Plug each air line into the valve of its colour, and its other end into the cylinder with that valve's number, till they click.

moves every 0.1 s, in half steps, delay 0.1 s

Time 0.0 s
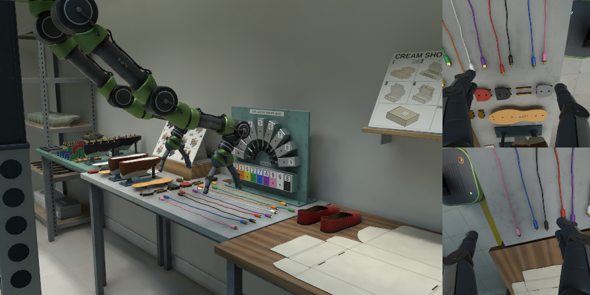C509 R505601631500600500586500551126t500425646i512574647m488574647e451514598 L449601726500600500414500449126t500575645i512426647m488426647e394515693

R496498498 L496498498
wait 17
R497496500t500501500i500499500m500499500 L496498501t500499500i500501500m500501500
R498496504502492499500t500509500i500491500m500491500 L483500517503506498500t500491500i500509500m500509500
R497494510504484499500t500512500i500488500m500488500 L468504538504514495500t500488500i500512500m500512500
R496490518506472498500t500511500i500489500m500489500 L446506566505524494500t500489500i500511500m500511500
R495488524509464499500t500510499i500490499m500490499 L429504586507532493500t500489500i500511500m500511500
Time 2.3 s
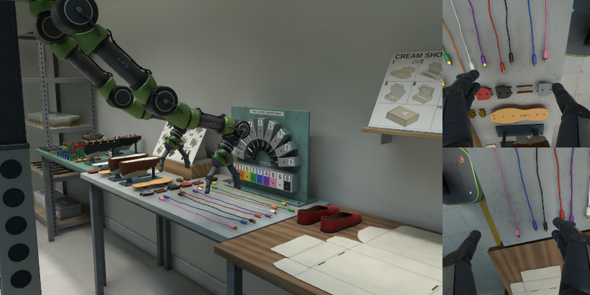C509 R506600632500600501583500555112t500435646i512564647m488564647e450514599 L447601729502600501412502453112t500565646i512436647m488436647e390517694

R494484529510458497500t500511500i500489500m500489500 L411496599507536493500t500489500i500511500m500511500
R493484532512454496500t500511500i500489500m500489500 L399488600508538494500t500489500i500511500m500511500
R492482533512452496500t500512500i500488500m500488500 L390476597506538495500t500489500i500511500m500511500
R493482532512452496500t500511497i500489496m500489496 L385468590506536498500t500489498i500511497m500511497
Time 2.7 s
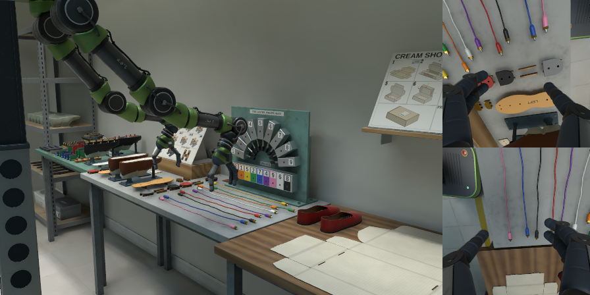C509 R505598637500600507569495573087t500447646i512551647m488551647e447516600 L433601745506600504405507471087t500553646i512449647m488449647e379524695

R493480532512452496500t500511493i500489492m500489492 L382460583506534501500t500489493i500511492m500511492
R495478533512452496500t500512486i500487485m500487485 L378456573505532504500t500488488i500512487m500512487
R493478532511452495500t500512486i500488487m500488487 L376452564505530504500t500488486i500512487m500512487
R491478531511452495500t500511491i500489492m500489492 L372450558506526505500t500489490i500511491m500511491
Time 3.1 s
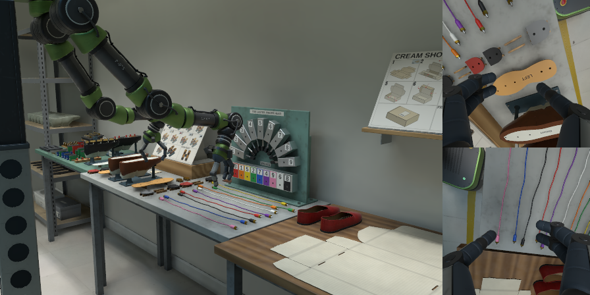C509 R504595643499599514547488588055t500463636i512534636m488534636e444518601 L415595758507600505401508489057t500538637i512464637m488464637e368529694

R491478531511452495500t500511496i500490497m500490497 L369448550505524506500t500489495i500511496m500511496
R491476531510452497500t500510499i500494499m500494499 L366448543506522508500t500490498i500509499m500509499
R489476530510452497500t500506499i500494499m500494499 L365448535507522510500t500494499
R489474530510452497500t500506500i500495500m500495500 L363448529507520510500t500494499i500506499m500506499
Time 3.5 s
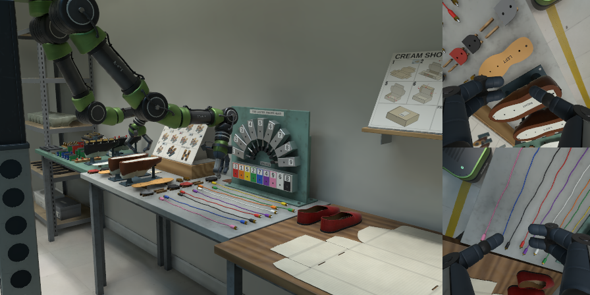C509 R503592648498598518525483595034t500474630i512525631m488525631e441520601 L397588766506600506400506502034t500526630i512475631m488475631e361532692

R490474527509452496500t500504498i500497499m500497499 L363448525507520513500t500492496i500506497m500506497
R490472527511452495500t500513493i500491496m500491496 L362448520507518513500t500497500i500502500m500502500
R488472528511452495500t500504498i500497499m500497499 L363448515508518514500t500492496i500506498m500506498
R485472528511452495500t500509495i500492497m500492497 L361450509509518516500t500502502i500499501m500499501
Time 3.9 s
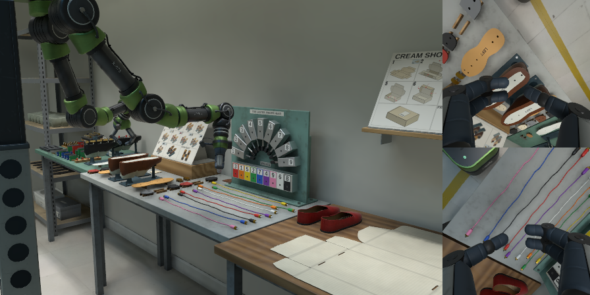C509 R502588653494597523499477597021t500482628i512519629m488519629e439521602 L375580771501600509401500513020t500519628i512481629m488481629e352536688

R487472527509452496500t500494504i500503502m500503502 L361448506507518517500
R487470527509452496500i500503502m500503502 L359448503508516519500
R487470527509452496500 L360448500507516520500
R487470527509452496500 L360450497508516521500
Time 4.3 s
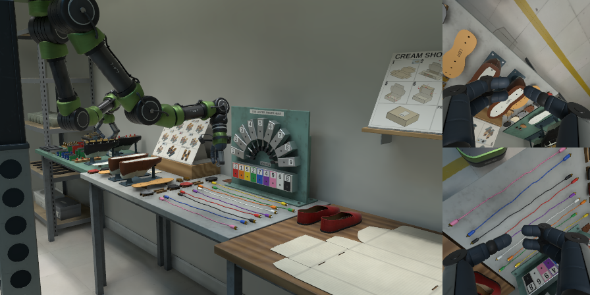C509 R499583658489596526470472591020t500481629i512518630m488518630e435523602 L350571773493599514403490523022t500520629i512481630m488481630e344539681

R486472525511452495500 L360448494508516521500
R486472525510452493500 L361448492508516521500
R485470523510452493500 L363446491508516524500
R486468525510452493500 L363446488509516526500
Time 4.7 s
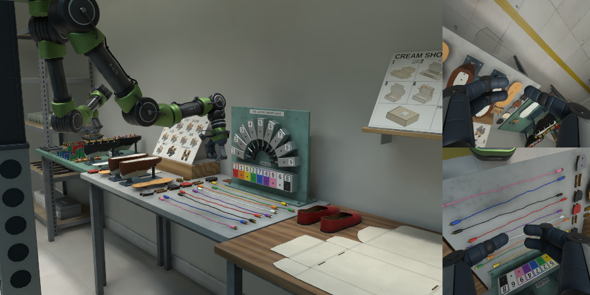C509 R498580662485595527449469580022t500480629i512519630m488519630e433524602 L331564774485597518407480531023t500520630i512481630m488481630e340540677

R485470523508452494500 L364444489509518526500
R485470523508452494500 L366444488509518526500
R485470523508452494500 L371444489510516525500
R485470523510452493500 L383448488509514523500
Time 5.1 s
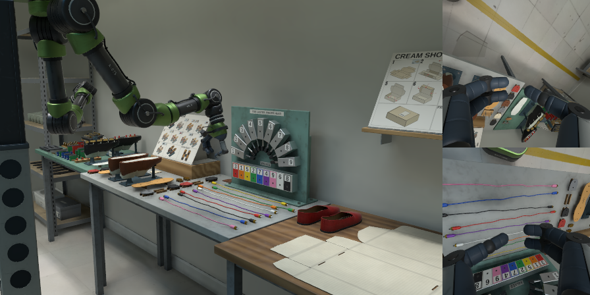C509 R495575667481594527429468562022t500480629i512519630m488519630e432525602 L309556773475594524414467538023t500520630i512481630m488481630e337541672

R486470525510452493500 L404456490508512519500
R486470525510452493500 L427466491508508514500
R486470525509452491500 L455478493
R485470523509452491500 L476488495504502505500
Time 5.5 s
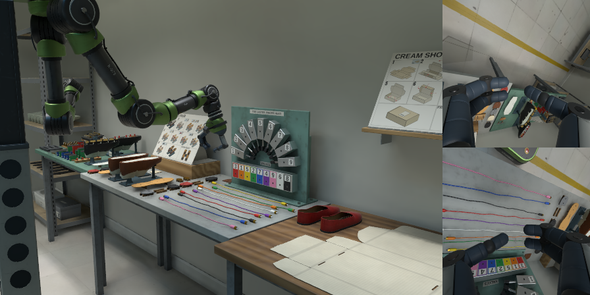C509 R493570671478594526414468539022t500480629i512519630m488519630e430526602 L292548772467589531421456542023t500520630i512481630m488481630e336541669

R485470523510452490500
R483470524511452492500
R483470524510452490500
R483470524509452491500
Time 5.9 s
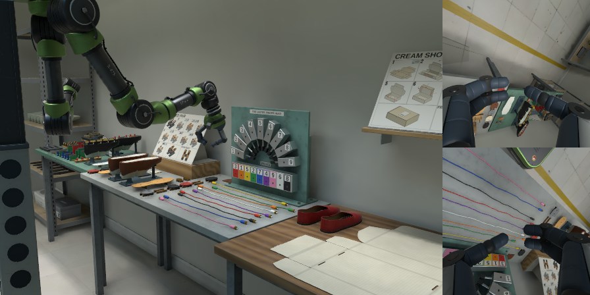C509 R491566675475594525405471514022t500480629i512519630m488519630e429526602 L289547771466588532422454543023t500520630i512481630m488481630e336541668

R483470524509452491500
R483468524509452491500
R483470524510452490500
R483470524510452490500
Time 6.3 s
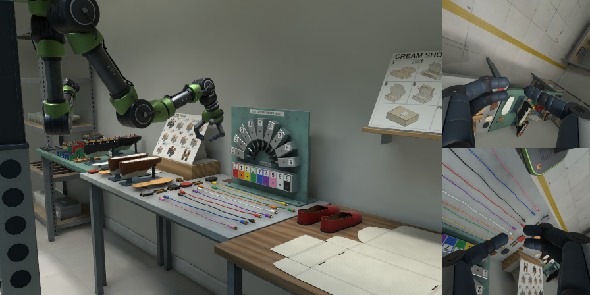C509 R488561679473594522404476487022t500480629i512519630m488519630e429526603 L289547771466588532422454543023t500520630i512481630m488481630e336541668

R484472522509456491500
R484474519509460491500
R488478514507468493500
R490482510506474495500
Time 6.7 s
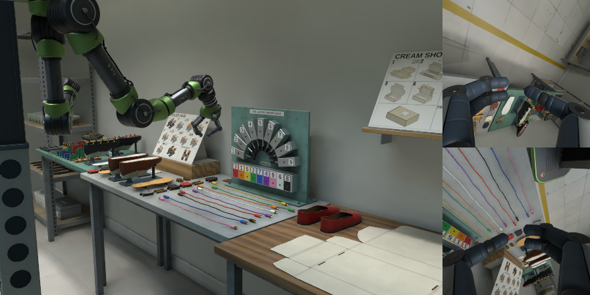C509 R485557684473594519410483460022t500480629i512519630m488519630e429525604 L289547771466588532422454543023t500520630i512481630m488481630e336541668

R494488505503484498500
hold
hold
hold
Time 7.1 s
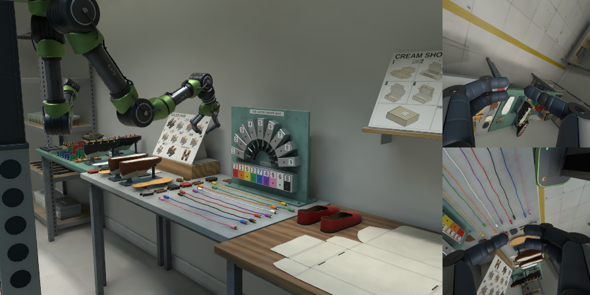C509 R484555685473594519414485451022t500480629i512519630m488519630e429525604 L289547771466588532422454543023t500520630i512481630m488481630e336541668

hold
hold
hold
R498498494 L498496494
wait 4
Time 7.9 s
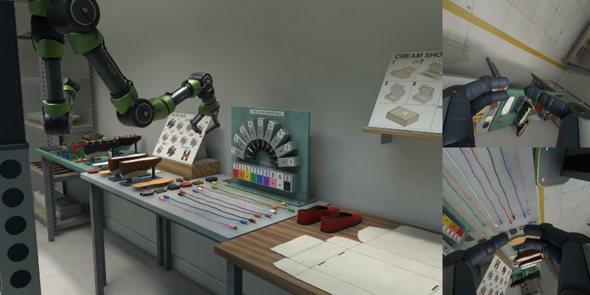C509 R484555685473594519414485451022t500480629i512519630m488519630e429525604 L289547771466588532422454543023t500520630i512481630m488481630e336541668

B502502501
B509508505
B519517510
B529526515
B538533519
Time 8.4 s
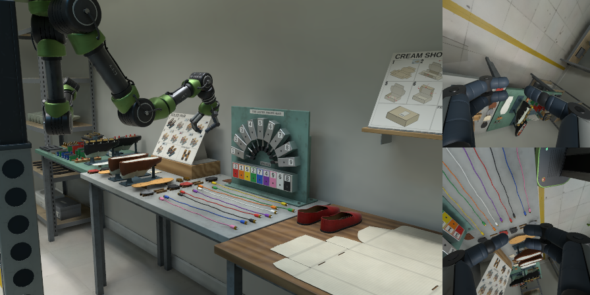C509 R484554692473594519415485450022t500480629i512519630m488519630e432525615 L287546774465588532421454541023t500520630i512481630m488481630e337541677

L502508513498500501500 B544538522
B547542524
B547543525
B546542524
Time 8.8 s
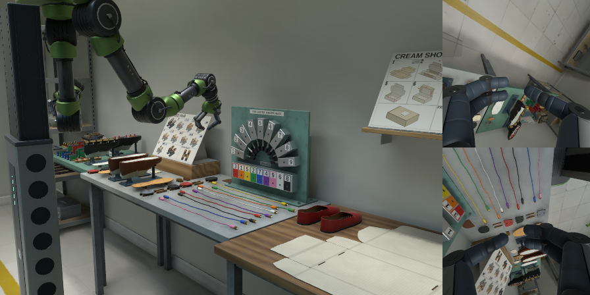C509 R486555727471594516418485444022t500480629i512519630m488519630e438525646 L284547796463588529419454536023t500520630i512481630m488481630e339541700

B543538522
B537533520
B530526516
B521518511
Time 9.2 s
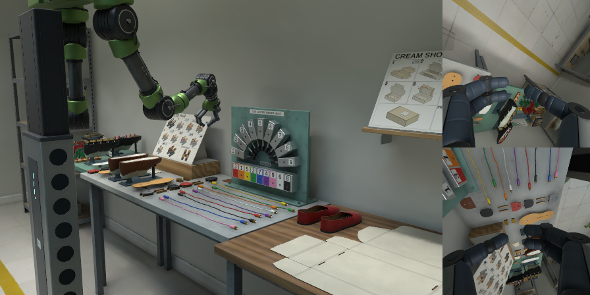C509 R484555755471595514422485440022t500480629i512519630m488519630e441525666 L279547813461588527417454531023t500520630i512481630m488481630e340541716

B511510506
hold
hold
hold
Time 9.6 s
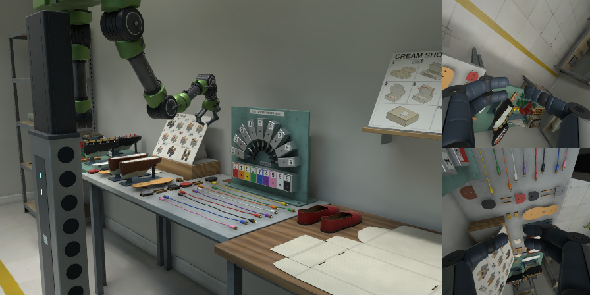C509 R483555766470594513423484438022t500480629i512519630m488519630e442525676 L277547819460588526416454529023t500520630i512481630m488481630e340541723

hold
hold
hold
hold
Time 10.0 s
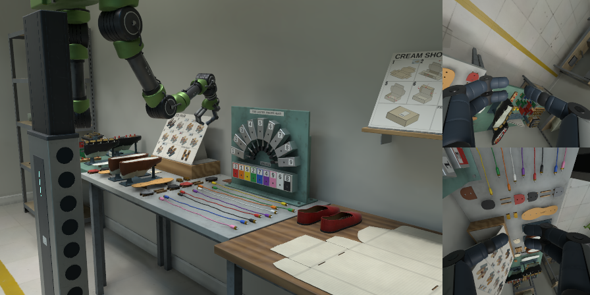C509 R483555764470594514423485438022t500480629i512519630m488519630e442525676 L276547817461588526416454529023t500520630i512481630m488481630e339541723

hold
hold
hold
hold
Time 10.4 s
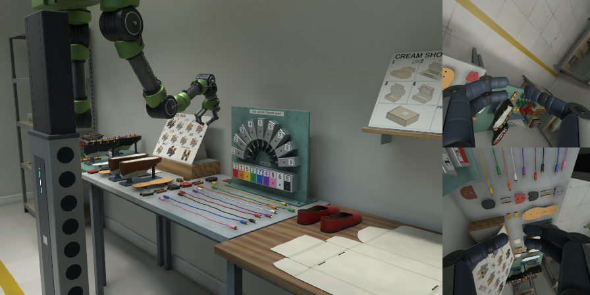C509 R483555765470594514423485438022t500480629i512519630m488519630e442525676 L276547818461588526416454529023t500520630i512481630m488481630e339541724

hold
hold
hold
R499504496e500506500 L499504496e500506500
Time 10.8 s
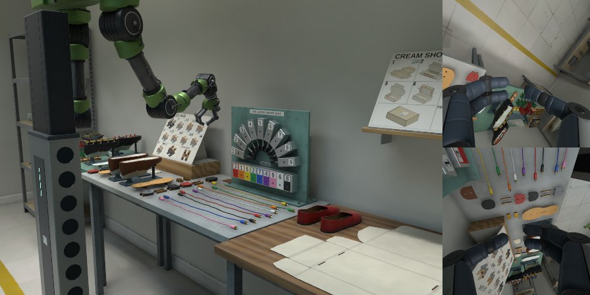C509 R483555765470594514423485438022t500480629i512519630m488519630e442525676 L276547818461588526416454529023t500520630i512481630m488481630e339541724

R499514496e500516500 L498514494e500516500
R499528496e501528502 L499526496e500530500
R499540496e501542502 L500540497e500542500
R500552497e501550502 L500552497e500550500
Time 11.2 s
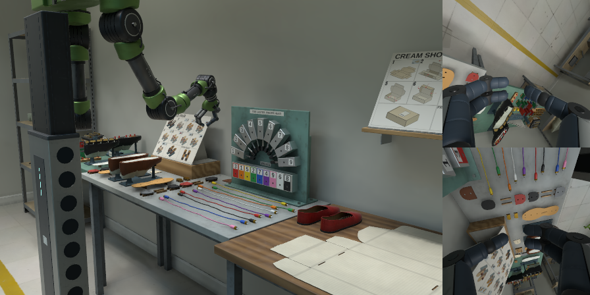C509 R483557765470594514423485438022t500480629i512519630m488519630e442527676 L276549818461588526416454529023t500520630i512481630m488481630e340543723

R500564497e499556498 L500564497e502556496
R500566497e499558498 L500566497e502556496
R499562496e500556500 L499562496e500556497
R499556496e500556500 L499556496e500556500
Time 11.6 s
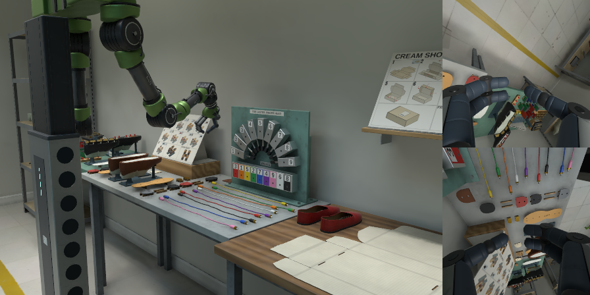C509 R483568765470594514423485438022t500480629i512519630m488519630e442538676 L277560818461588526416454529023t500520630i512481630m488481630e340553723

R500556497e501556502 L499556496e500556500
R500554497e501556502 L500554497e500556503
R500554497e501556502 L500554497e500556503
R499552498e501556502 L499552498e500556503
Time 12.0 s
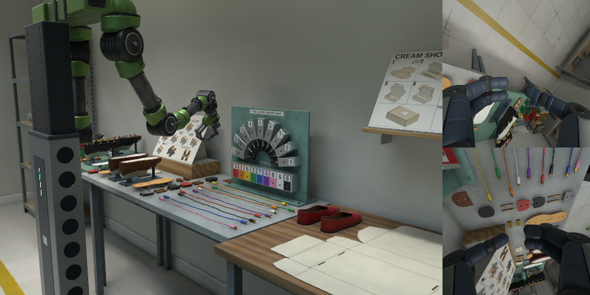C509 R483576764470594514423485438022t500480629i512519630m488519630e442545675 L276568818461588526416454529023t500520630i512481630m488481630e340560723

R499554498e501556502 L498554497e500556503
R499556498e501556502 L499556496e500556500
R500554497e501556502 L499554496e500556500
R500554497e501556502 L500554497e500556500
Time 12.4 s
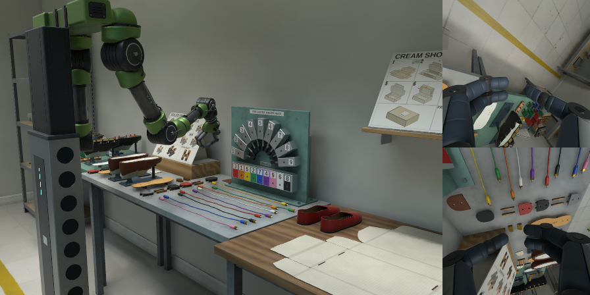C509 R483585765470594514423485438022t500480629i512519630m488519630e442554676 L276577818461588526416454529023t500520630i512481630m488481630e340569723

R500554497e501556502 L500552497e500556503
R500556497e501556502 L500556497e500556503
R499554496e501556502 L500554497e500556503
R499554496e501556502 L499554498e500556503
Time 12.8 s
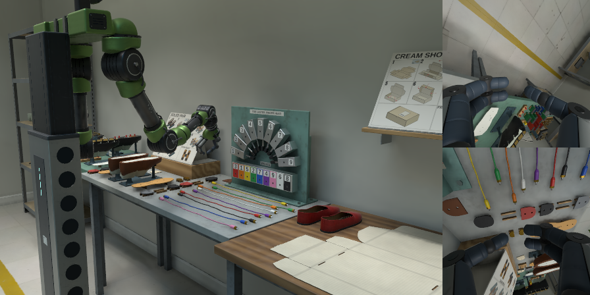C509 R483595765470594514423485438022t500480629i512519630m488519630e442565676 L276587818461588526416454529023t500520630i512481630m488481630e340581723

R499554496e501556502 L499552498e500556503
R500554497e501556502 L500552497e500556503
R499552498e501556502 L500550497e500556503
R499544498e502554503 L500544497e498556504
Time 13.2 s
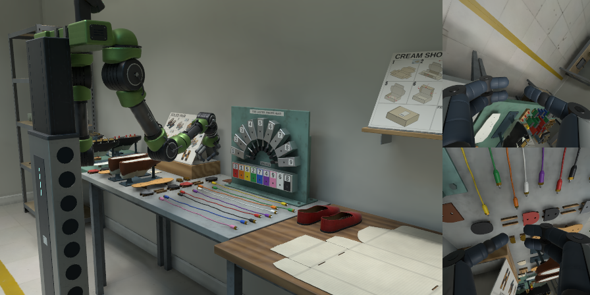C509 R483603764470594514423485438022t500480629i512519630m488519630e442572676 L276595818461588526416454529023t500520630i512481630m488481630e340587723

R499534498e502546503 L500534497e499548506
R500520497 L498522497e498532504
hold
hold
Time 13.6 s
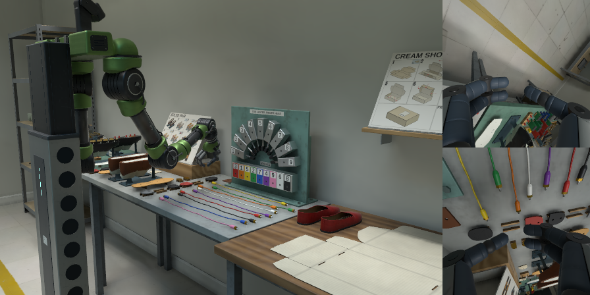C509 R483609765470594514423485438022t500480629i512519630m488519630e442580676 L276601818460588526416454529023t500520630i512481630m488481630e339596724

L500500497
hold
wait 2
R510504510
R522508524502500499500
